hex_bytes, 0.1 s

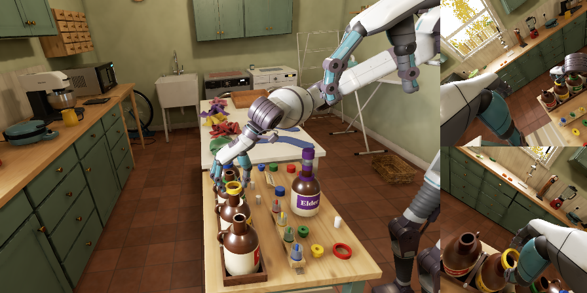R 5 468 706, 1 100 0, -100 1 -6, 47, tips 22 22 153, 34 90 155, 9 90 155. L 250 114 441, 0 100 0, 100 0 6, 119, tips 22 14 152, 30 -130 154, 6 -130 154. Camera 664, -3 42 91, 100 8 0

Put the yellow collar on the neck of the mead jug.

8058038277E57F67FFBA2800800800800800800800800800801800800800800800000800800800800800800800800800
